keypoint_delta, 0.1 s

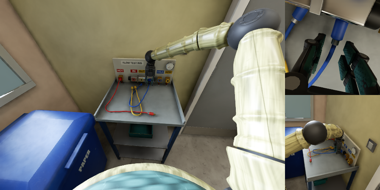R 63 466 717, 1 100 6, 100 0 -7, 38. Base. Head -4 40. Camera 534, 0 65 76, 100 0 0

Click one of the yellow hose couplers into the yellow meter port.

R499496498 B500500500 E501500
